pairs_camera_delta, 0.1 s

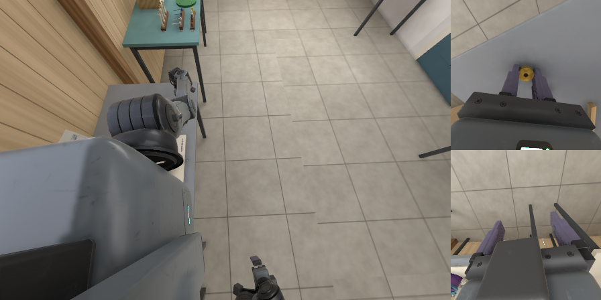R 126 492 595, 0 37 93, 17 91 -37, 94. L -278 -345 1046, 0 37 93, -51 80 -32, 28. Base. Head 80 68. Camera 857, 0 -37 -93

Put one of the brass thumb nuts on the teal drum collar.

L: position x=+3 y=-2 z=-29 rotation rx=+0.0 ry=-0.2 rz=-0.5 grip=-28 | base forward=+0 left=+0 turn_left=+0.0 | head pan=-0.1 tilt=+0.0
